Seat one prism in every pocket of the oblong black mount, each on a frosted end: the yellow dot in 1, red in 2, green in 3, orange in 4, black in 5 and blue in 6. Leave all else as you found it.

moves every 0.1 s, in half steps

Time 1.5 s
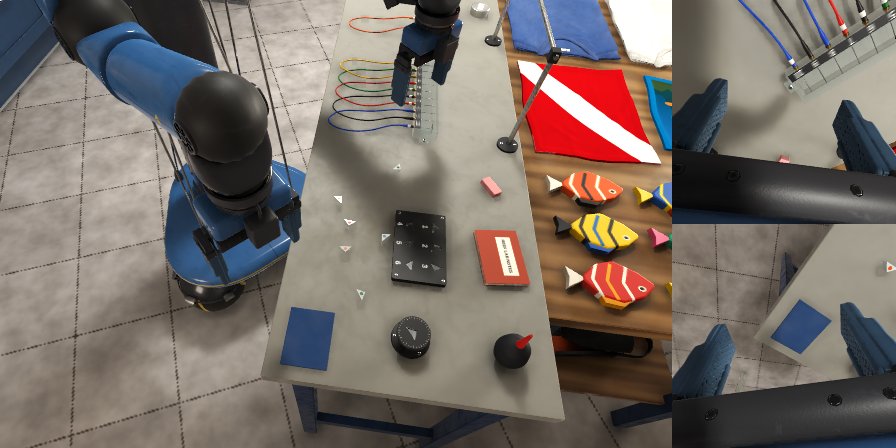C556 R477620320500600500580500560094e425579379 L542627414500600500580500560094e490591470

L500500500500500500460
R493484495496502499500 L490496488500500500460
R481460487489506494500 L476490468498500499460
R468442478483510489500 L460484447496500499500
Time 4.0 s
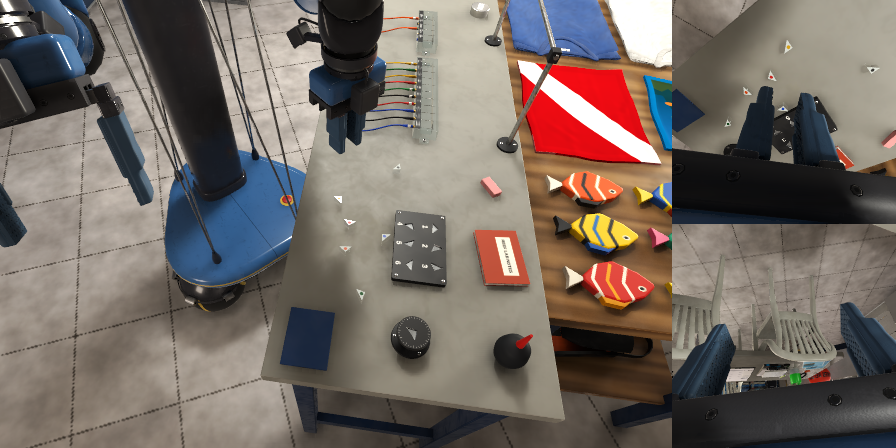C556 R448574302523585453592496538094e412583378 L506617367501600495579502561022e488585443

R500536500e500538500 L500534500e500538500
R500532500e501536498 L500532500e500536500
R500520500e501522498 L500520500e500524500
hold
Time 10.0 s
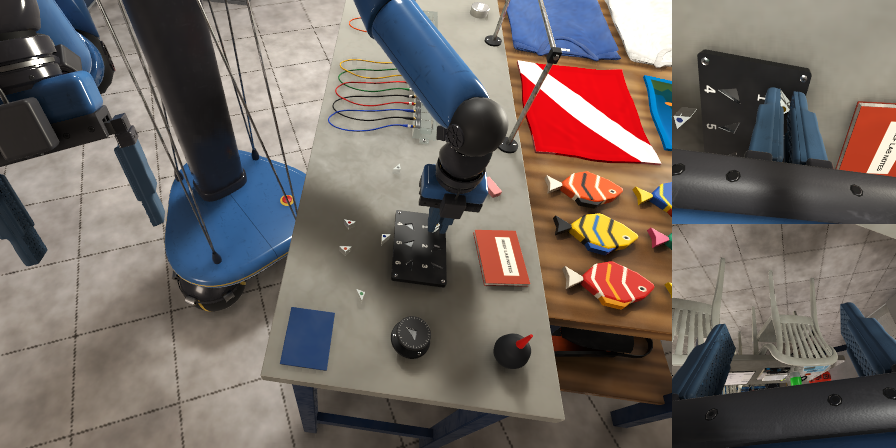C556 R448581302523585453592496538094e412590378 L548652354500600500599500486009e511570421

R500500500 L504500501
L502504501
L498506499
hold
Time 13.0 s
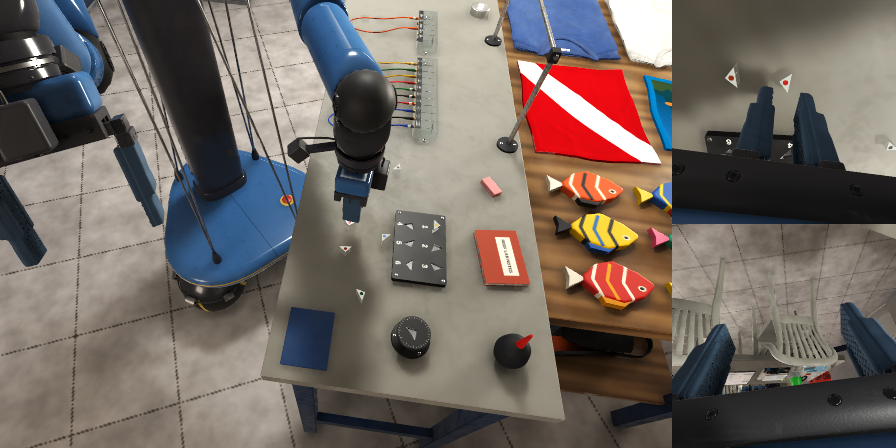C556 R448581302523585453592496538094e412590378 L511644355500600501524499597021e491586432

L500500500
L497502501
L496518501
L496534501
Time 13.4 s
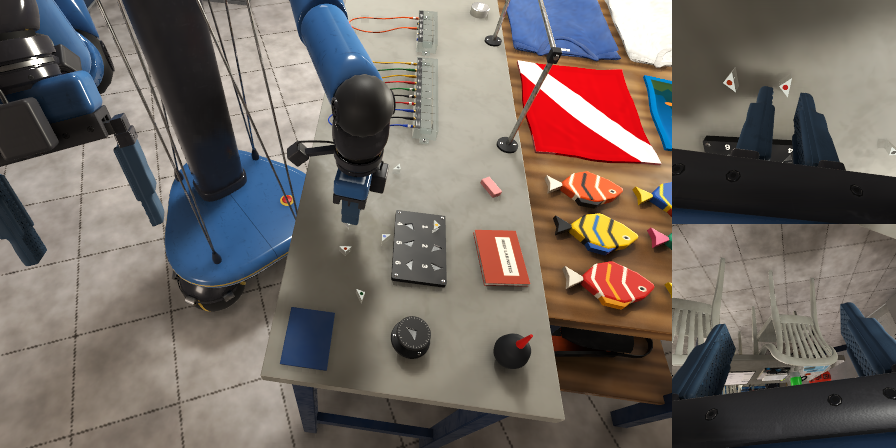C556 R448581302523585453592496538094e412590378 L510647355500600501524499597021e491586432

L496540501
L497538501
L499526502
L499516502
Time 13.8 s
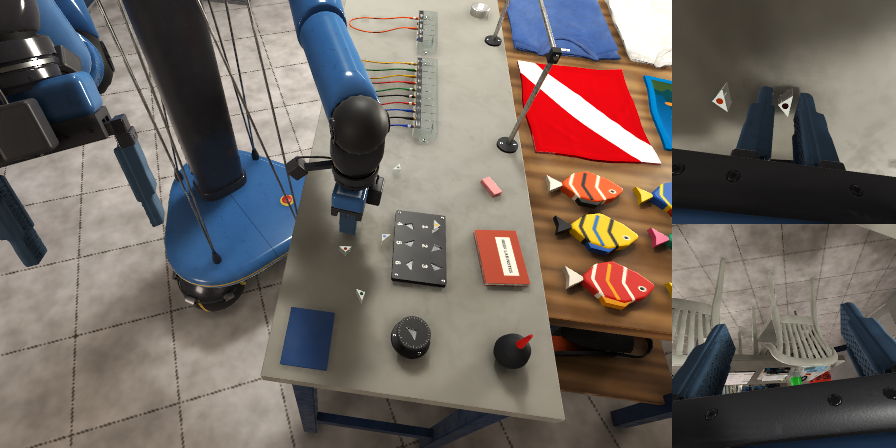C556 R448581302523585453592496538094e412590378 L510654355500600501524499597021e491586432

hold
L500502500
hold
hold
L500498500498500499479
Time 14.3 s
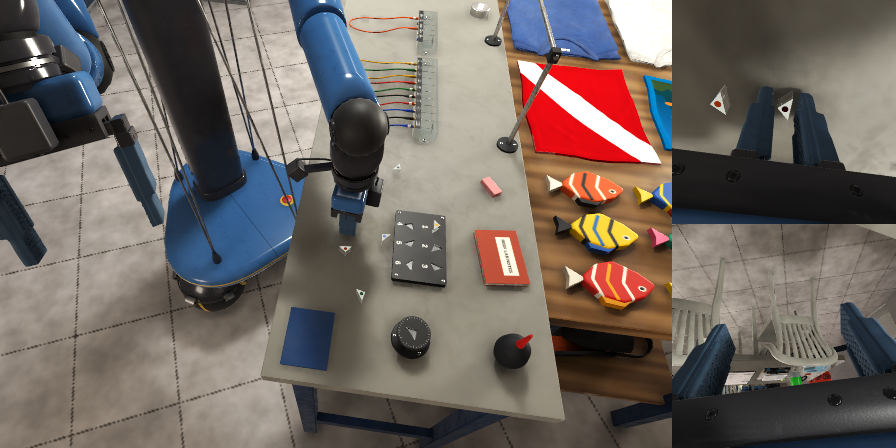C556 R448581302523585453592496538094e412590378 L510654355500600500524500597021e491586432

hold
hold
hold
hold
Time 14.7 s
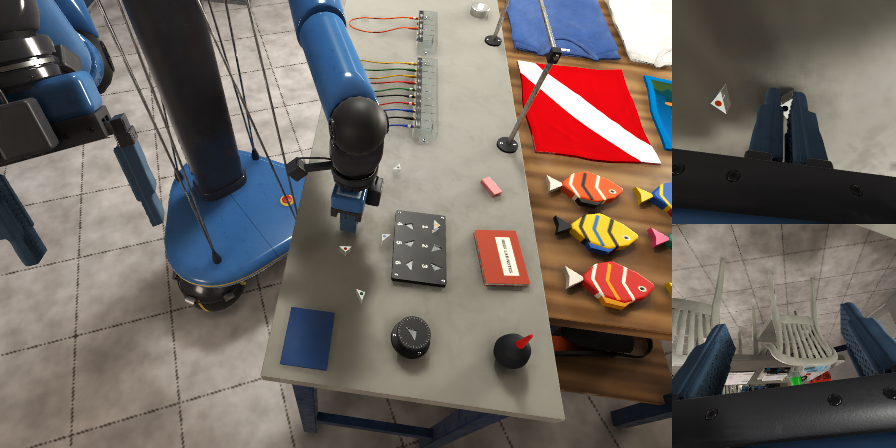C556 R448581302523585453592496538094e412590378 L510654355500600500524500597009e491586432

hold
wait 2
L500468500
L502438501500504500500
L511442498502528501500
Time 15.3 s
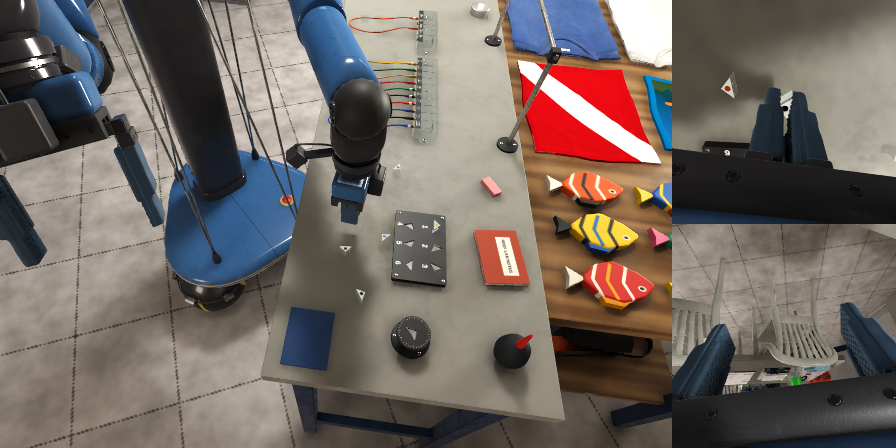C556 R448581302523585453592496538094e412590378 L510646355500600500529500596009e491587433

L522460493502554501500
L534462489500574500500
L543460486500586500500
L547458487500590500500
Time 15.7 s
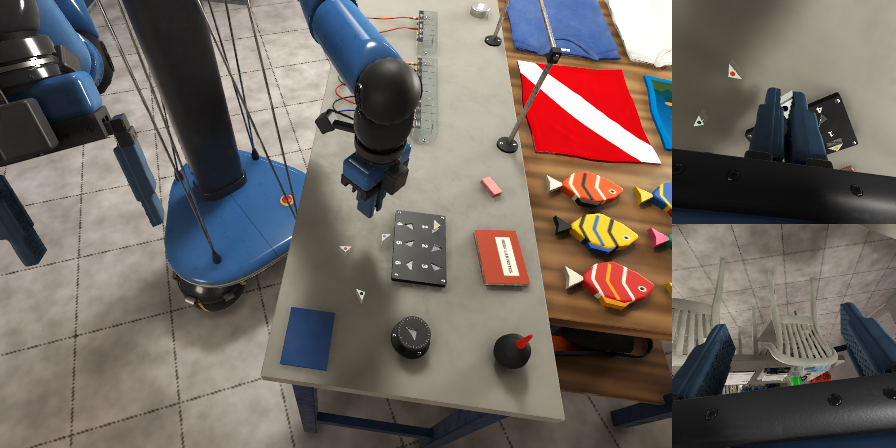C556 R448581302523585453592496538094e412590378 L518637352500600500577500564009e494584430

L547456487500592500500
L547456487501592498500
L548456486501592498500
L547456487500592500500
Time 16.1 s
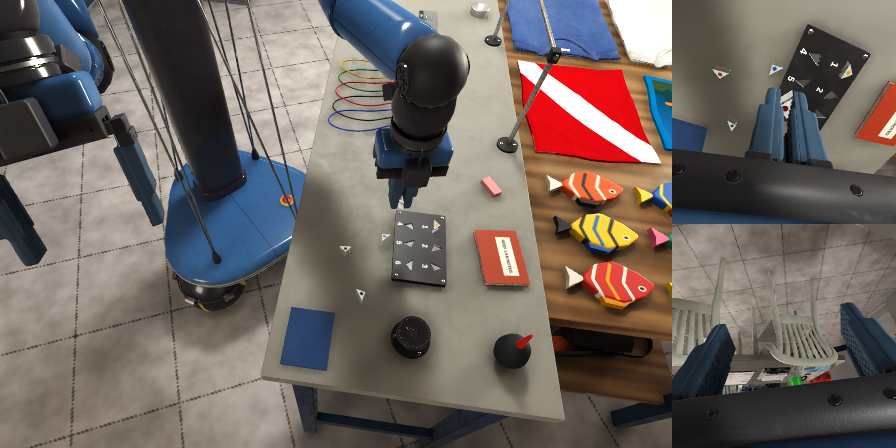C556 R448581302523585453592496538094e412590378 L529628349500600500600500498009e500578424

L547456487500592500500
L548458486500592500500
L548456486501592498500
L547456487501592498500
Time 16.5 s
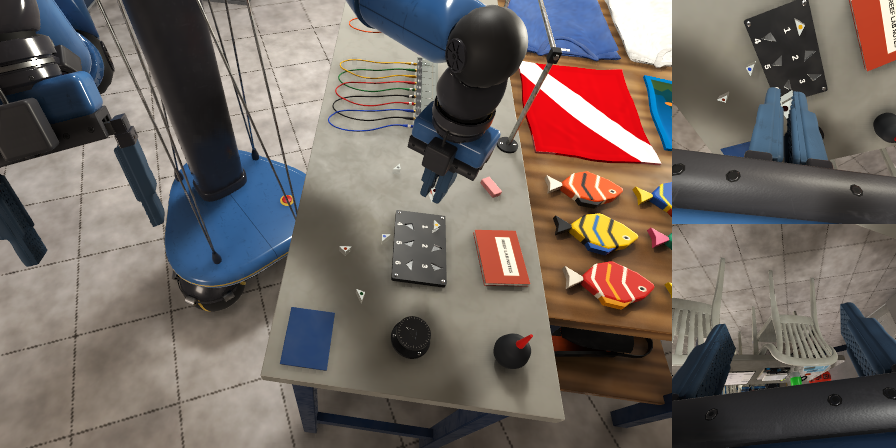C556 R448581302523585453592496538094e412590378 L539618346500600500574500433009e506571419

L543458488500588500500
L536464490500576500500
L526472493500558500500
L514484497498532499500
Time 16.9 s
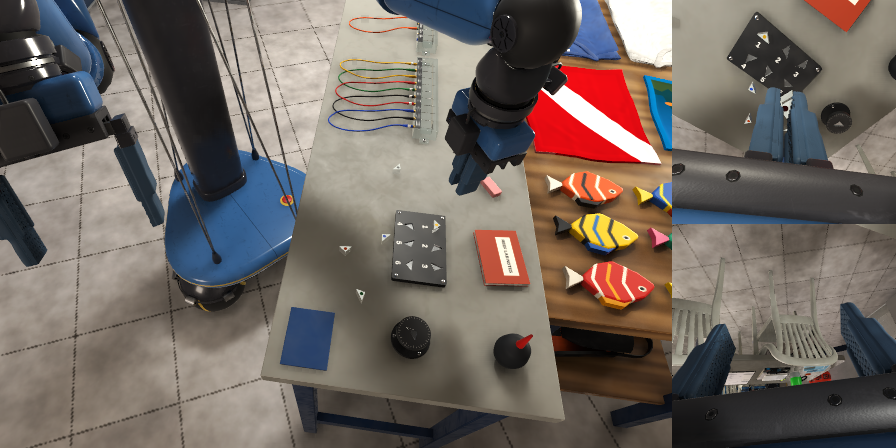C556 R448581302523585453592496538094e412590378 L547611344500600500532500405009e511564415

hold
L499500502500502500500
hold
hold
hold
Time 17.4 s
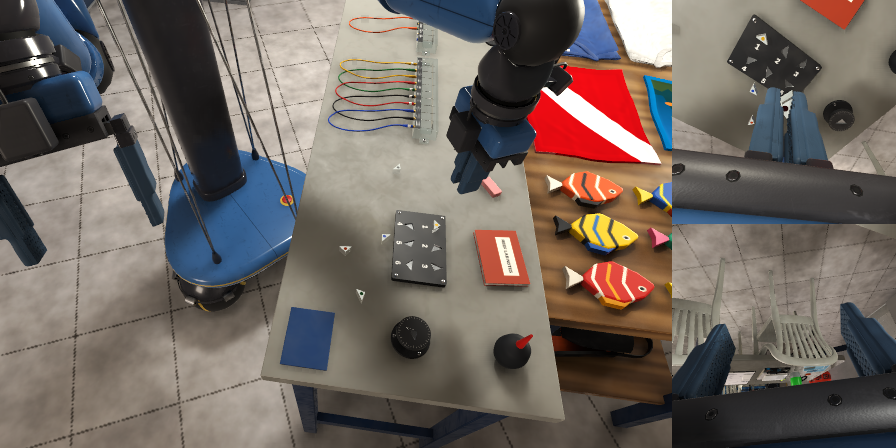C556 R448581302523585453592496538094e412590378 L547611344500600500530500405009e512563415

R500506500e500508500 L500506500e501506498
R499518502e500520500 L500518500e501518498
R499530502e500532500 L500530500e500530500
R500540500e499540502 L500540500e500538500
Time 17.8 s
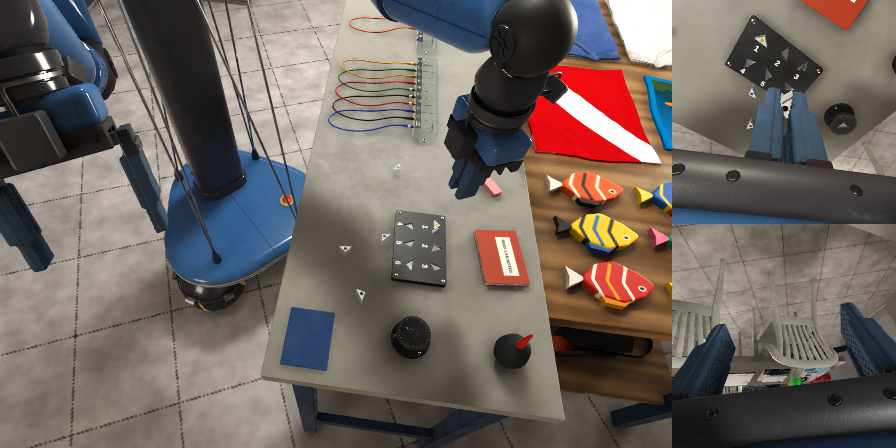C556 R448585302523585453592496538094e412594378 L547615344500600500530500405009e512567415

R500550500e495544507 L500550500e500542500
R500548500e496544505 L500548500e500540500
R500540500e499540502 L500540500e500540500
R500538500e500540500 L498538499e500540500
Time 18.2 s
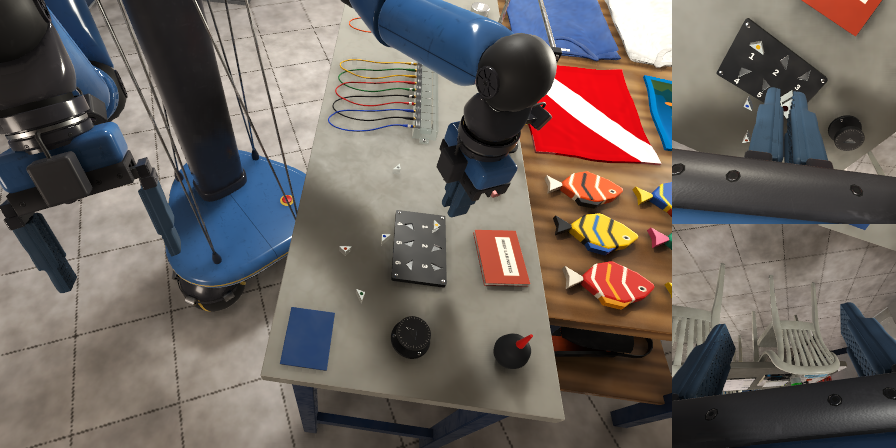C556 R448596302523585453592496538094e411604379 L547626343500600500530500405009e512576415

R500538500e500540500 L497538501e500540500
R500538500e500540500 L499538502e500540500
R500538500e500540500 L500538500e500540500
R499538502e500540500 L500538500e500540500
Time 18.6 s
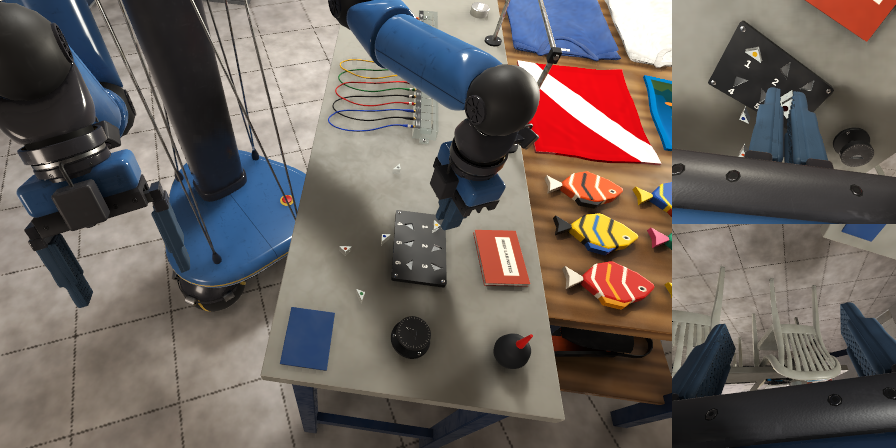C556 R448605302523585453592496538094e411613379 L547635344500600500530500405009e512585415

R499536502e500540500 L500536500e500538500
R500536500e500538500 L500536500e500538500
R500538500e500538500 L500538500e500538500
R500538500e500540500 L500538500e500538500
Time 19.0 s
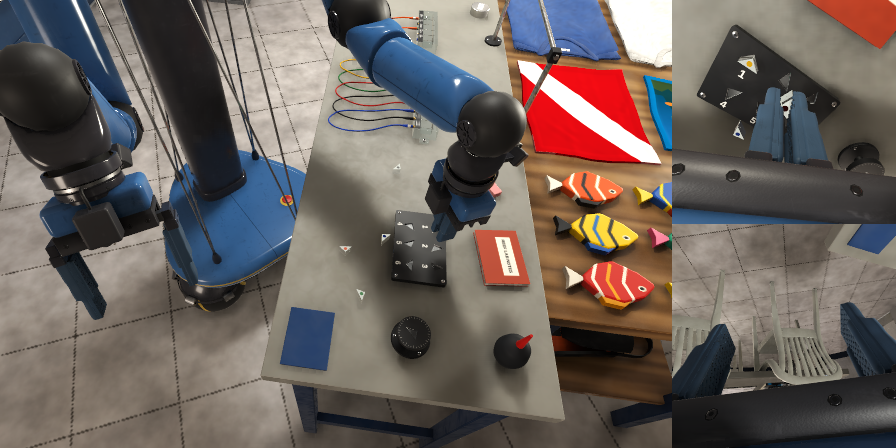C556 R448612302523585453592496538094e411621379 L547642343500600500530500405009e512594415

R500534500e501538498 L499534502e500540500
R500524500e503534492 L499524502e501538498
R499512502e503522492 L500514500e501522498
hold
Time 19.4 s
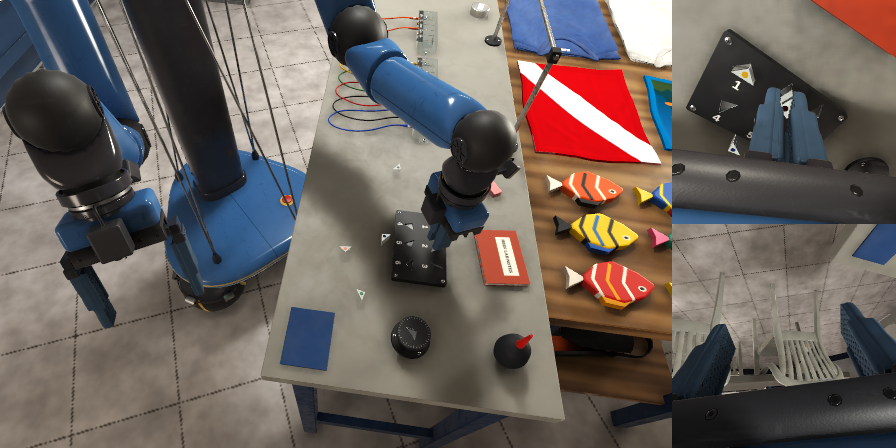C556 R448619302523585453592496538094e412628377 L547649344500600500530500405009e512602415

hold
L499500502
hold
hold
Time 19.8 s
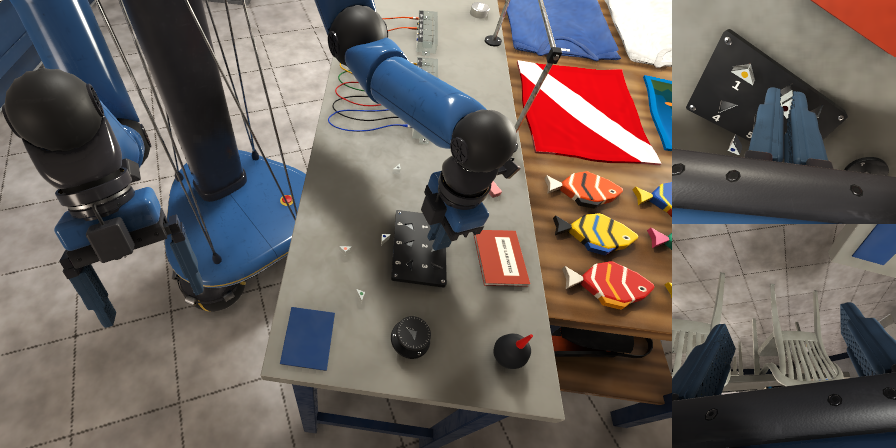C556 R448619302523585453592496538094e412628378 L547649344500600500530500405009e512601415

L500508500
L499518502500502500500
L499518504
L499510504
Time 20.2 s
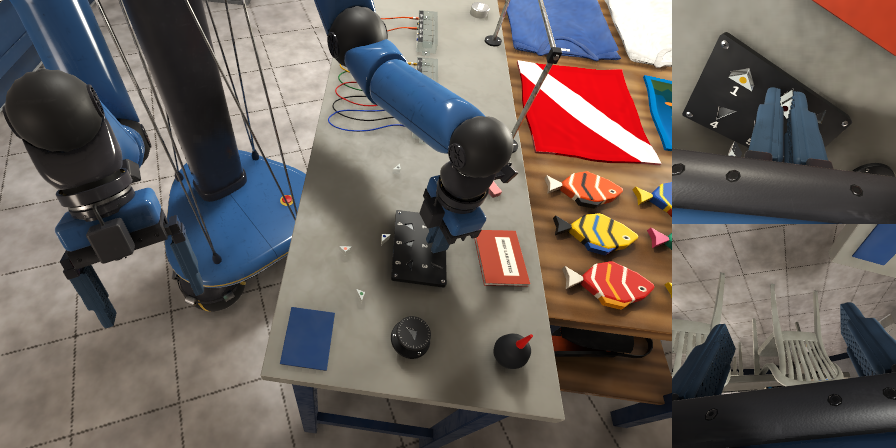C556 R448619302523585453592496538094e412628378 L547652344500600500529500404009e512602415

L500504500
L501504496
hold
L501502496
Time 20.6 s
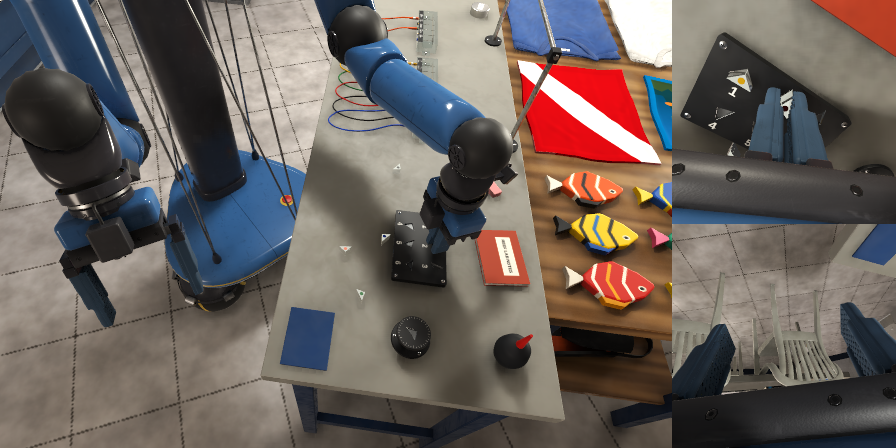C556 R448619302523585453592496538094e412628378 L547652344500600500529500404009e512602415

L502500501
L501498503
L499500504
L497500503
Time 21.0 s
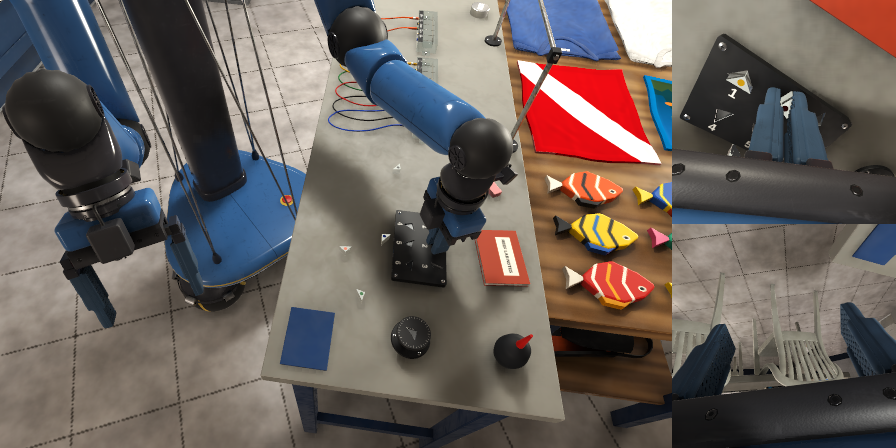C556 R448619302523585453592496538094e412628378 L547652344500600500529500404009e512602415

L497502501
L498506499
L500506500
hold
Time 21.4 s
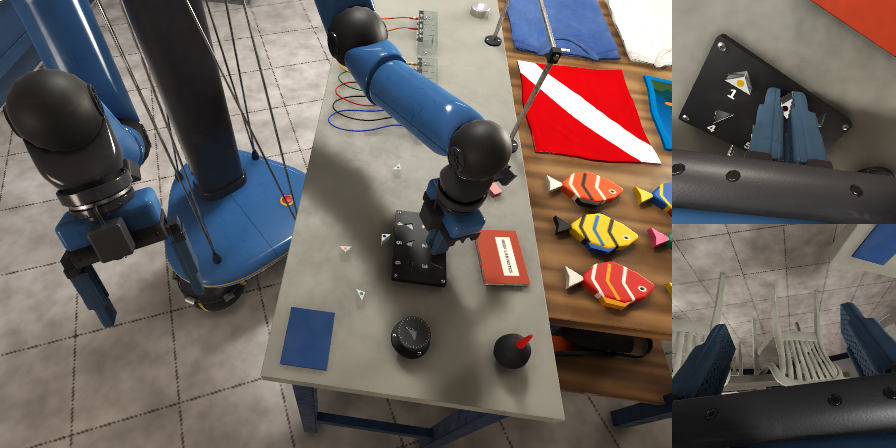C556 R448619302523585453592496538094e412628378 L547653344500600500529500404009e512602415

hold
hold
L500504500500500500512
hold
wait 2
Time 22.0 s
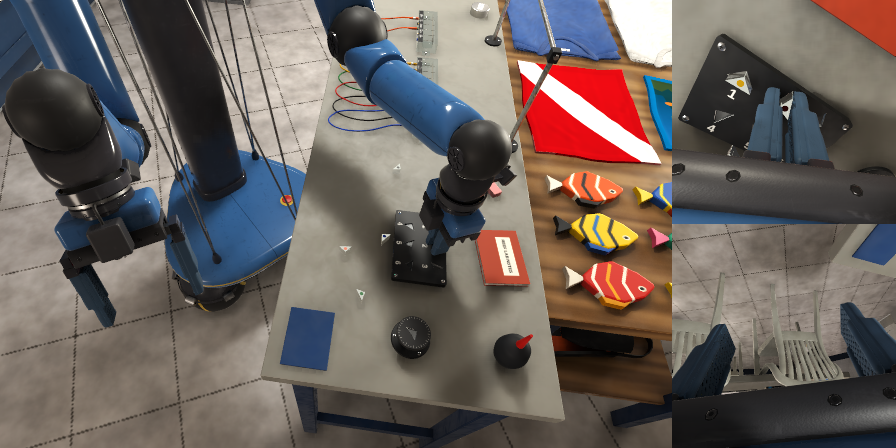C556 R448619302523585453592496538094e412628378 L547653344500600500529500404011e512602415

hold
L499498502
hold
hold
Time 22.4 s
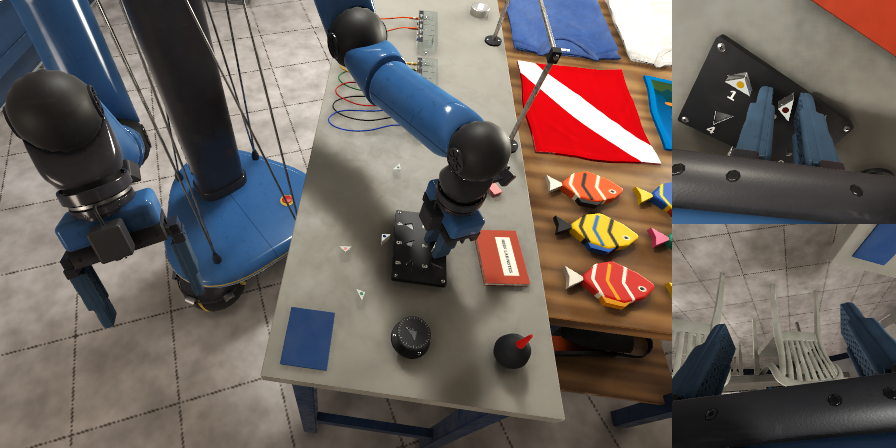C556 R448619302523585453592496538094e412628378 L547653344500600500529500404021e512602415

hold
L500496500
L500472500
L497448497500496500500
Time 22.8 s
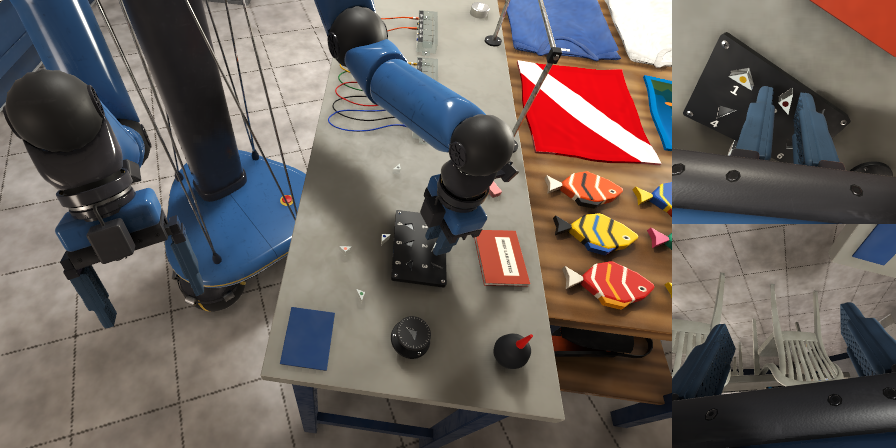C556 R448619302523585453592496538094e412628378 L547649344500600500530500404021e512602415

L483446487500470500500
L465456474500440500500
L448476462502420501500
L434492453502406501500
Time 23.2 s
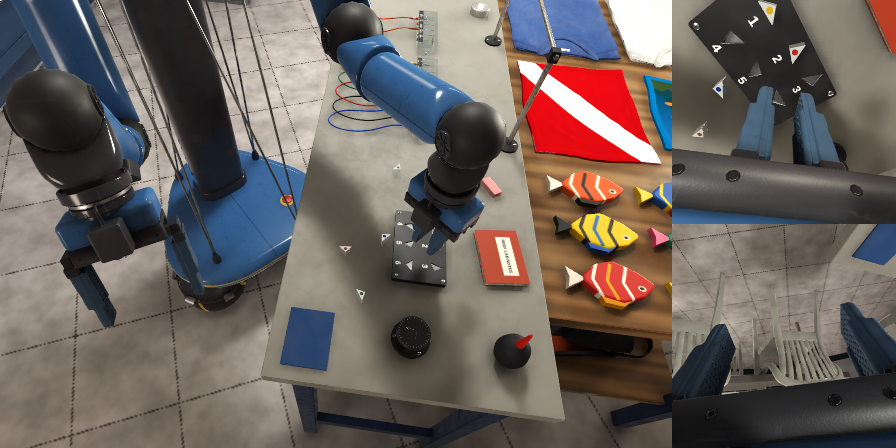C556 R448619302523585453592496538094e412628378 L540642338500600500564500424021e509598411

L429500449500400500500
L428500446500400500500
L429500449500400500500
L433500450498402499500
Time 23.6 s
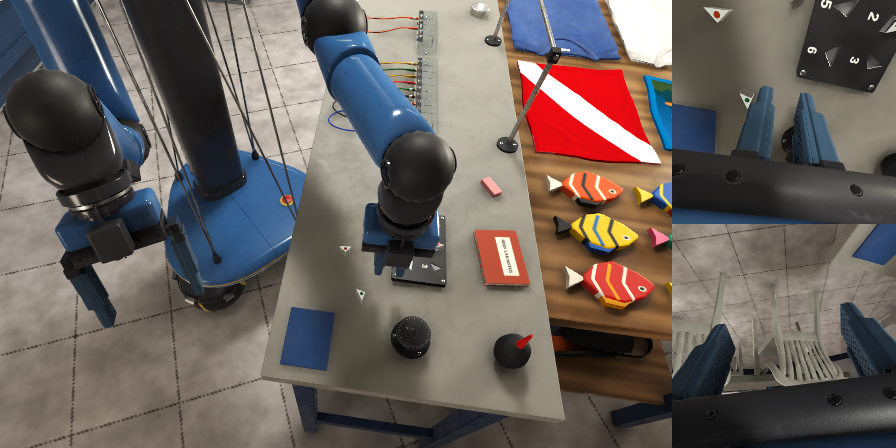C556 R448619302523585453592496538094e412628378 L523642327500600501599500490021e501590403

L445506459498416499500
L460510470499436502500
L480508486499464502500
L495502496
